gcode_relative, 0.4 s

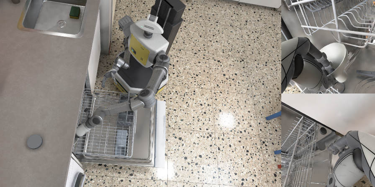R 420 3 38, 55 83 -10, 74 -54 -40, 104, tips 9 -10 133, 25 112 135, 6 113 135, -11 113 131. L 891 218 222, 20 -35 -92, -97 -19 -14, 2, tips 17 -40 134, 25 -56 135, 6 -58 135, -11 -65 131. Camera 978 668 1769, -37 -22 -90, -74 66 14

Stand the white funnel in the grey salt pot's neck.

T2 G91 G1 X19.9 Y-14.7 Z-37.7 A0.9 B-1.5 C-1.6 S0.0
T2 M100 (thumb) -1.0 -0.8 -0.8
